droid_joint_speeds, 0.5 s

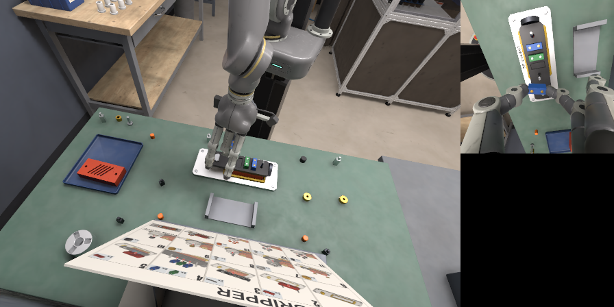R joints 14 24 29 134 -35 31 25, 425 81 128, 0 -1 -100, 100 8 0, 30, tips 0 -28 175, 30 104 173, 0 25 177, -30 95 176. Torso joints 864. Base. Camera 817 231 641, -56 -22 -80, -47 88 9

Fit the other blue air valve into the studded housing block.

[-0.19, 0.16, -0.04, -0.02, -0.23, -0.11, 0.00, 0.90, 0.000, 0.000, 0.000, 0.000, 0.000, 0.000, 0.000, 0.000, 0.000, 0.000, 0.000, 0.000, 0.000, 0.000, 0.000, 0.000]
